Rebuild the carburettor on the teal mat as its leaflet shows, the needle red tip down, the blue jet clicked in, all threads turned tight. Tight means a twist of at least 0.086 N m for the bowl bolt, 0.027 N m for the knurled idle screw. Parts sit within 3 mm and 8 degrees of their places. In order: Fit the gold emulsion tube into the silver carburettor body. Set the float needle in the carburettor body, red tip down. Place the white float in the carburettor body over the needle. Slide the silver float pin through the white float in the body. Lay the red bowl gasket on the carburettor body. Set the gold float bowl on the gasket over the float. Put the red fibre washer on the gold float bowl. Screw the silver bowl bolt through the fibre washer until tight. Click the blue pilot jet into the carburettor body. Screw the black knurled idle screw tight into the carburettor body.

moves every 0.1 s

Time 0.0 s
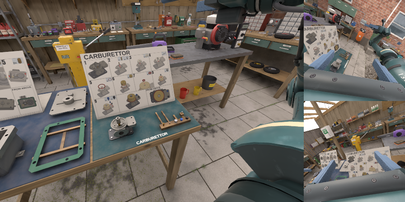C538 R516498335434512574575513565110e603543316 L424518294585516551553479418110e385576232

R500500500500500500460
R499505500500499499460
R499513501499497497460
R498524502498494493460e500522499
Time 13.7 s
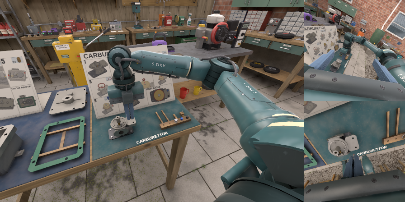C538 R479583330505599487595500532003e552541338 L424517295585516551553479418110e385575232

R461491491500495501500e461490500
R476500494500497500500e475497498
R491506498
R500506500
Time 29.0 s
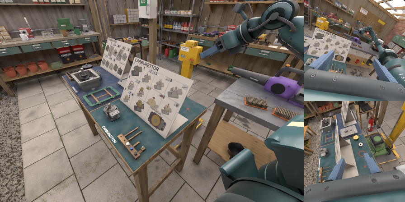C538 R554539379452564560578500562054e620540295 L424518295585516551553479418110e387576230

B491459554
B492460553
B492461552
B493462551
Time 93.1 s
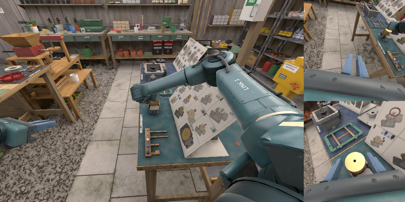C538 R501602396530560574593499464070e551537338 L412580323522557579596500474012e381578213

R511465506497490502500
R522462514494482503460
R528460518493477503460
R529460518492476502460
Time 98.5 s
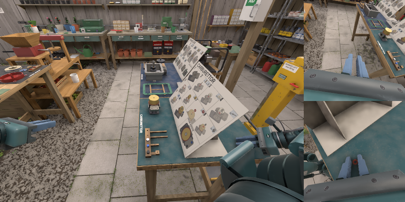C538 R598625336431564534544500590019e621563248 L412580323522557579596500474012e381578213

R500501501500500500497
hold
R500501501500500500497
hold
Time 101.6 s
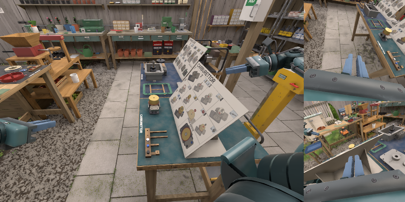C538 R582559382411537526528501596010e618546293 L412580323522557579596500474012e381578213

R501544491498500494500
R501551489498500493500
R499554488498499492500
R497554488498499492500e502506494
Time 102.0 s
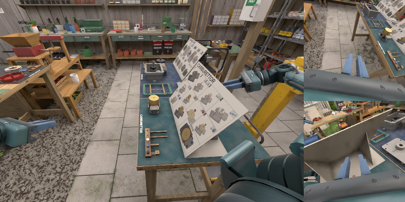C538 R582578378415546524528500596025e620547289 L412580323522557579596500474012e381578213

R496554488497499492500
R494553488498499492500
R492553488498499492500
R491550489498499492500e499492506
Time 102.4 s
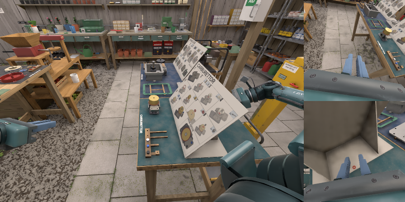C538 R580601373420556522526500596025e620548289 L412581323522557579596500474012e381578213

R492546490498499493500e496488513
R493535492499499494500e497490511
R496523496500500496500e497493508
R498512497
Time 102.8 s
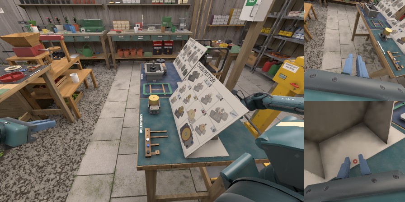C538 R577616369425563520525500597025e619544293 L412580323522557579596500474012e381578213

hold
hold
hold
R498503501
R496508501
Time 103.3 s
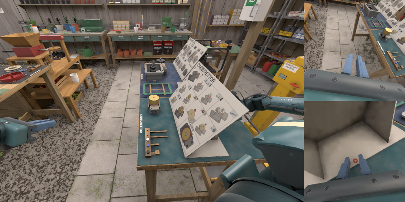C538 R576617369425563520525500597025e618544293 L412580323522557579596500474012e381578213

R494513501500500499500
R493515501
R494512501
R496509501
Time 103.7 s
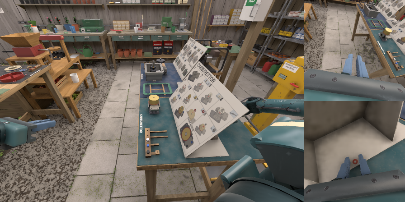C538 R574623369425563520525500597025e616544297 L412580323522557579596500474012e381578213

R499505501
hold
hold
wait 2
R500501500500500500497
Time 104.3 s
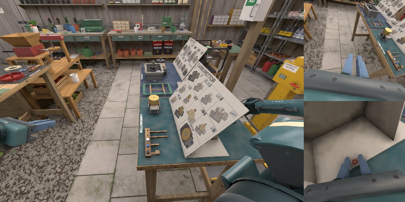C538 R573624370425563520525500597025e616544298 L412580323522557579596500474012e381578213

hold
R500501500500500500497
R500501500500500499497
hold
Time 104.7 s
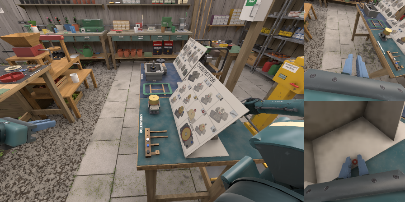C538 R573624370425563520525500597019e616544298 L412580323522557579596500474012e381578213

R500501500500500500497
hold
R500501500500500500497
hold
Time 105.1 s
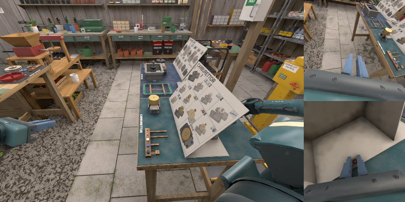C538 R573624370425563520526500597014e616544298 L412580323522557579596500474012e381578213

R500501500500500500497
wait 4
R500497500
R500491501
R501479505500500501500e504497494
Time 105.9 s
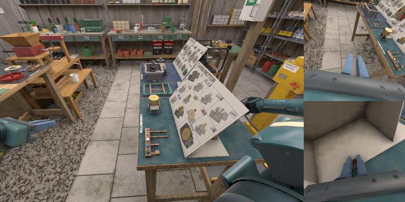C538 R573623370425563520525500597014e616544297 L412580323522557579596500474012e381578213

R503468510500500502500e504496494
R506459517500501503500e503497496
R508453522500502504500e501499500
R509451525501502505500
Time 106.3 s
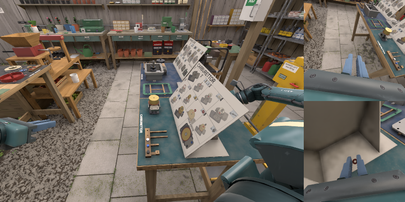C538 R576604377423560521527501596014e617543295 L412580323522557579596500474012e381578213

R509450526502501505500
R508450526502501505500
R507450526501501505500
R508451526501502505500
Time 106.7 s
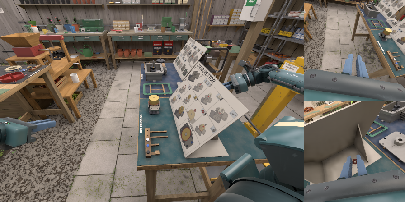C538 R580583388419554524529501596014e615542300 L412580323522557579596500474012e381578213

R507451526502503504500
R504451526501504504500
R501450527501505503500
R496452528501507502500
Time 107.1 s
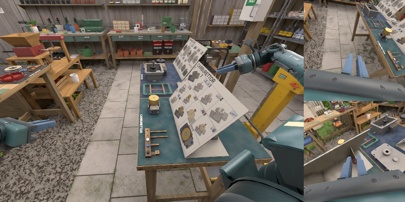C538 R581565398418550528533501594014e609540309 L412580323522557579596500474012e381578213

R490454528500509500500
R481460526499513498500
R474467523498516496500
R469479517497517495500
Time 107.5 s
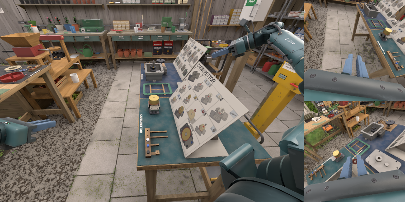C538 R574548408426553541549501587014e606536312 L412580323522557579596500474012e381578213

R466488513496517494500
R465497509495517494500e501494498
R464501505494517494500
R463505502494518495500
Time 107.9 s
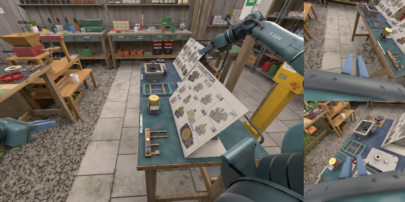C538 R557546412445563555571501570014e606533312 L412580323522557579596500474012e381578213

R462510501495518495500
R462514500495518496500
R462517498495518497500
R462522495496519498500
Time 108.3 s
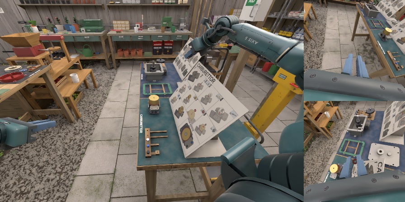C538 R541552412464570562587500550014e602531315 L412580323522557579596500474012e381578213

R462526494497519499500
R463531492499519500500
R464535491500519500500e481495515
R466537489501519500500e477495517
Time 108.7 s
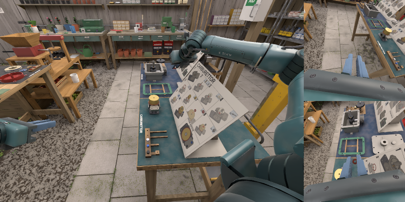C538 R526565408483570569597499525014e595529321 L412580323522557579596500474012e381578213

R467538488502518501500e474497518
R469540488503517501500
R470541488503517501500
R470541487503517500500
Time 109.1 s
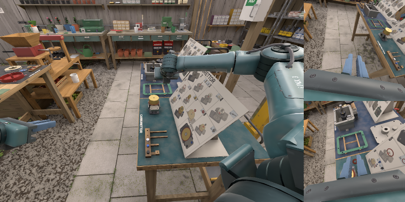C538 R513582402500568574600500500014e582530329 L412580323522557579596500474012e381578213

R470541487503517500500
R472540487503516500500e453511517
R475538488503514499500
R484528492502509499500
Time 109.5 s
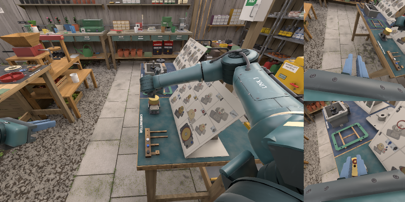C538 R502598397517564575598499479014e563535336 L412580323522557579596500474012e381578213

R494519496
R500508500
hold
hold
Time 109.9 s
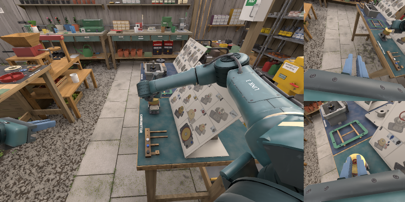C538 R501602397518564575597499478014e559537337 L412580323522557579596500474012e381578213

hold
R501501500
R500503500
R500504500501500500500
R500504500
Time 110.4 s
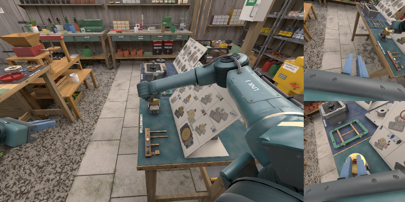C538 R501603397518564575597500478014e559538337 L412580323522557579596500474012e381578213

hold
R500501500500500501500
hold
hold
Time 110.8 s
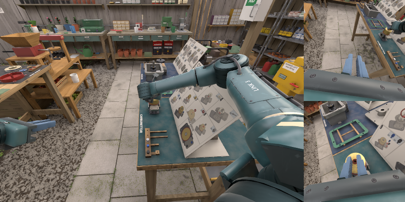C538 R501603397517564575597500478014e559538337 L412580323522557579596500474012e381578213

hold
R499500500500500500510
hold
hold
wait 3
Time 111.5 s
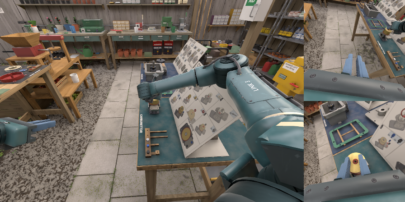C538 R501603397517564575597500478024e559538337 L412580323522557579596500474012e381578213

R500495498
R499491494499499499500
R498488488496494494500
R497489482492487489500
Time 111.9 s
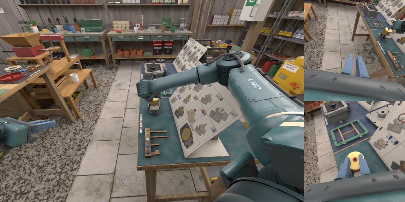C538 R501600393516566574598494484024e560536337 L412580323522557579596500474012e381578213

R496494476487480482500
R496500472484474478500
R496503471482470477500e502486498
R497505471482469478500e503484497
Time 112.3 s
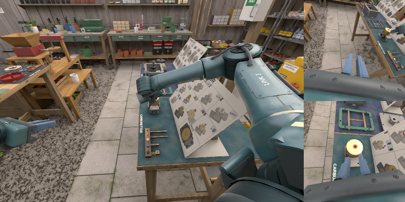C538 R500599383513575565593468519024e563531336 L412580323522557579596500474012e381578213

R496506471483467479500
R496508470484467480500
R497509470484466481500
R496509471484464482500
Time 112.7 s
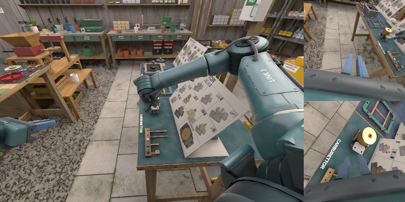C538 R498602369508587549554455571024e563526335 L412580323522557579596500474012e381578213

R496509471484463484500
R496509471485463486500
R497509471486463487500e502495499
R497510471486462489500e500495499
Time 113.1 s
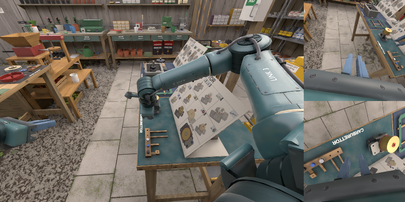C538 R497606357505594533499467594024e564525335 L412580323522557579596500474012e381578213

R497510472486461490500e501500500
R497511472486460491500e501504501
R497512472487460493500e500505501
R496513472487460495500e501504501
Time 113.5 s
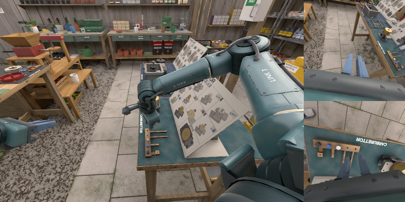C538 R496611345502599516444487582024e564526335 L412580323522557579596500474012e381578213

R497513474487461497500
R497513476488464498500
R498510482491472499500
R499506488495481500500
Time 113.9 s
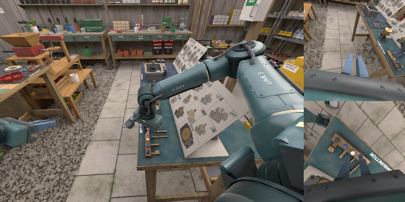C538 R495616336500600502413499549024e564529336 L412580323522557579596500474012e381578213

R500503494497490500500
hold
R500500500500500500500
hold
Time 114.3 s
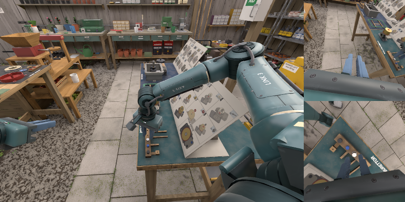C538 R495616335500600500410500544024e564530336 L412580323522557579596500474012e381578213

hold
R500504500
R499508500
R499512499
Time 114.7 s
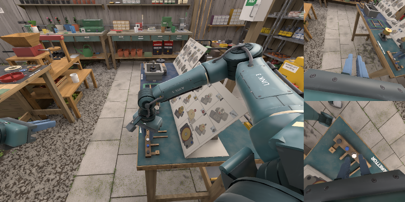C538 R495618335500600500410500544024e563531336 L412580323522557579596500474012e381578213

R499514499500499500500
R500512499
R500509499
R500504500
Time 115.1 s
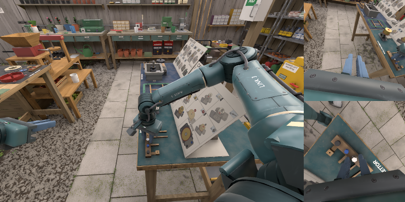C538 R495623334500600500410500544024e562533336 L412580323522557579596500474012e381578213

hold
hold
R500500500500500500476
hold
hold
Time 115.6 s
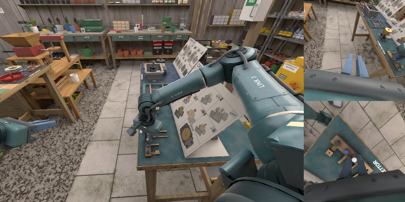C538 R495623334500600500410500544013e562533336 L412580323522557579596500474012e381578213

hold
hold
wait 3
R500493500
R500485501
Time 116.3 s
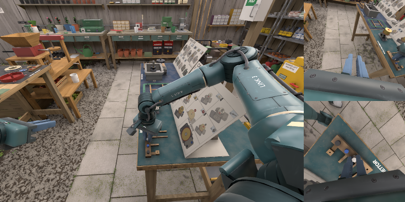C538 R495621334500600500410500543012e562533336 L412580323522557579596500474012e381578213

R501478508500496500500e506486497
R502475517500492500500
R503474529500487500500
R504476537500483500500
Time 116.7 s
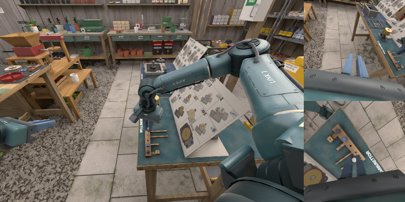C538 R496611343500600500405500530012e565528335 L412580323522557579596500474012e381578213

R505479542500481500500
R506481543500481500500
R506483544500481500500
R506484545500481500500
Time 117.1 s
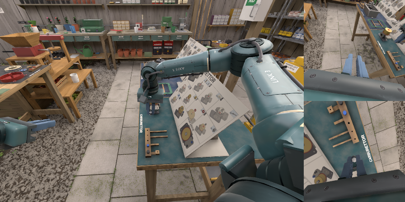C538 R498603362500600500400500504012e566527335 L412580323522557579596500474012e381578213

R505485545501481500500
R505486545501480500500
R506487545501480500500
R506490546501481499500e476502505
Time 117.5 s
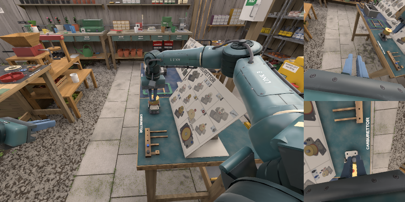C538 R500597380499600500403499476012e561529336 L412580323522557579596500474012e381578213

R506493546501481499500
R506498543501482500500
R504505528501488500500
R502509512
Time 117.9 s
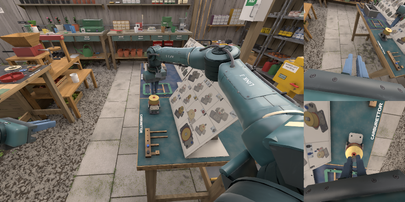C538 R501598395500600500410499456012e550532338 L412580323522557579596500474012e381578213

R500507503
R500503501500500500500
hold
hold
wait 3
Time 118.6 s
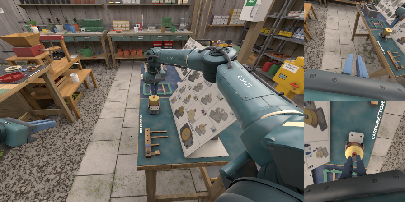C538 R501599395500600500410500456012e549534338 L412580323522557579596500474012e381578213

R500504500
R501507500
R501508500500500499500
R500506500
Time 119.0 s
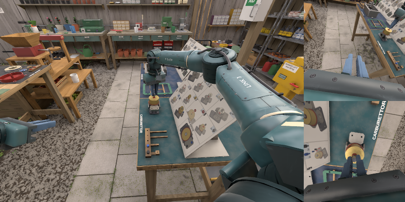C538 R501601395500600500410500456012e549535338 L412580323522557579596500474012e381578213

R499505500
R499503500
R500504500
R500505500
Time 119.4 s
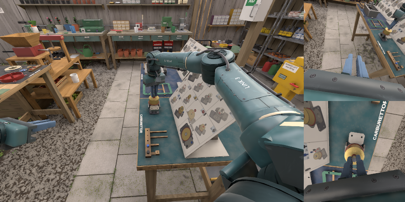C538 R501603395500600500410500456012e548536338 L412580323522557579596500474012e381578213

hold
hold
hold
hold
R500501500500508500500
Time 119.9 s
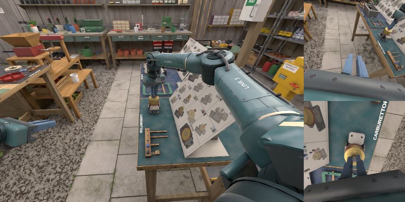C538 R501604395500600500410500457012e548536338 L412580323522557579596500474012e381578213

R500501500500518500500
R500501500500533500500
R500501500500545500500
R500501500500553500500
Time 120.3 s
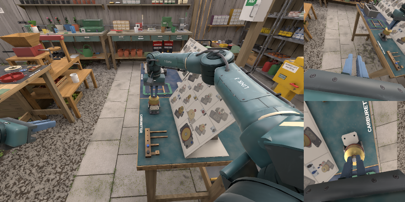C538 R501604395500600500400500498012e548536338 L412580323522557579596500474012e381578213

R500501500500554500500e498495499
R500501500500555501500
R499501500500554500500
R499501500500554500500
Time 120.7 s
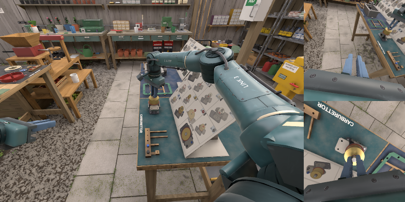C538 R501604395501600499435501576012e547534338 L412580323522557579596500474012e381578213

R499501500501554500500
R499501500501554500500
R499501501501554501500
R499501501500554501500
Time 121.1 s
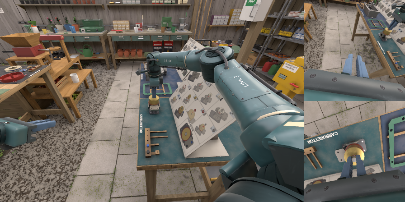C538 R501604395501600499497501600012e547533338 L412580323522557579596500474012e381578213

R499501501500554501500e497495500
R499501501501554500500
R499501501501554500500
R499501501501555500500
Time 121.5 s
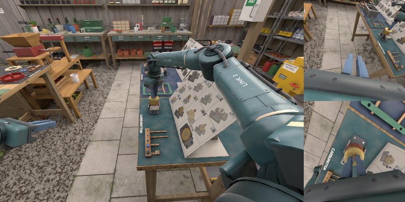C538 R501604395500600499568500573012e547532338 L412580323522557579596500474012e381578213

R499501502500555500500e500503499
R499501502501554501500
R499501502501554501500
R499500502501555500500
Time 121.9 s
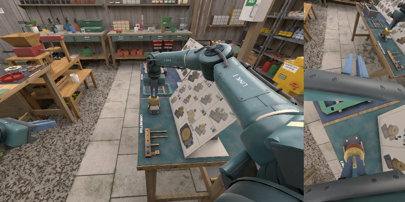C538 R501604395500600499600500494012e547532338 L412580323522557579596500474012e381578213

R500500502500554500500
R500500502500554500500e501502499
R500500502501554500500
R500500502501555500500
